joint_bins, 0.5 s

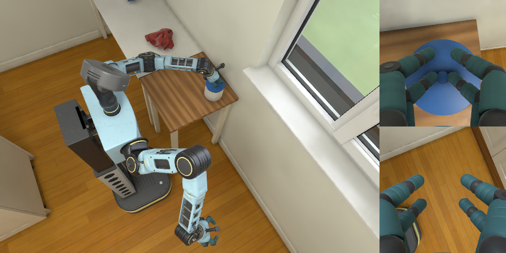R joints 143 24 102 126 95 55 135, 224 -585 959, 49 -18 -85, -34 -94 1, 45, tips 19 -31 131, 19 30 131, -19 31 131, -19 -31 131. L joints 63 21 -58 71 -140 74 -54, 676 121 931, 53 -5 -85, -10 -99 0, 18, tips 19 17 131, 19 -17 131, -19 -14 131, -19 15 131. Torso joints 700. Base. Camera 78 -566 2125, 23 37 -90, 89 -46 4

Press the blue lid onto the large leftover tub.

128 128 128 128 128 128 128 102 128 128 128 128 128 128 128 128 128 128 128 128 125 127 126 125 127 123 128 42 128 128 128 128 128 128 128 128 128 128 128 128 128 128 128 128
